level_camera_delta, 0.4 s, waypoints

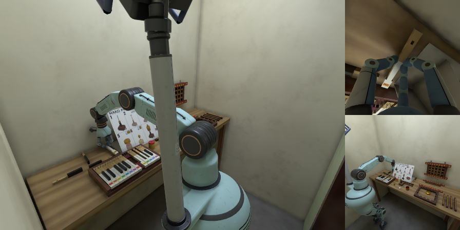R -436 612 968, 6 100 6, 65 -8 76, 6, tips 0 -18 146, 7 6 142, -3 6 144. Base. Camera 649, 0 37 93, 100 -1 0

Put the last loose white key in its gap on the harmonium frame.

R500493499500500500510t500525486i478485482m524482477
